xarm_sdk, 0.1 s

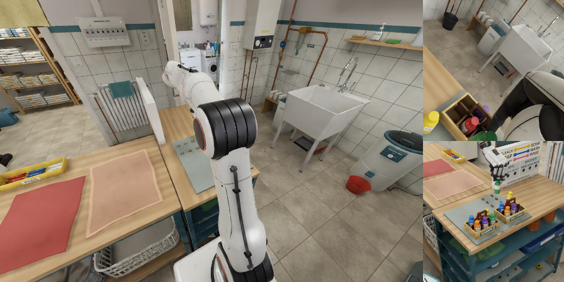R 675 -162 223, -1 1 -100, 26 -96 -1, 7, tips 21 45 176, 22 84 178, 9 62 92, -14 58 81, -31 59 74. Base. Camera 17 117 670, 67 -35 -65, -46 -89 0
arm.set_servo_cartesian([674.8, -161.6, 223.5, -179.2, 0.6, 15.2])
arm.set_gripper_position(42)
arm.move_thumb(21.2, 44.6, 176.5)
arm.move_index(22.3, 83.6, 178.1)
arm.move_middle(9.4, 61.8, 91.7)
arm.move_ring(-13.8, 58.4, 80.9)
arm.move_little(-30.7, 58.7, 73.5)
base.move(0.0, 0.0, 0.0)

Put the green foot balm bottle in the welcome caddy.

arm.set_servo_cartesian([703.3, -203.6, 246.9, -179.7, 0.5, 10.1])
arm.set_gripper_position(0)
arm.move_thumb(22.8, 60.5, 172.0)
arm.move_index(25.1, 69.4, 173.5)
arm.move_middle(9.3, 62.6, 90.3)
arm.move_ring(-14.8, 59.9, 80.6)
arm.move_little(-30.3, 58.9, 73.1)
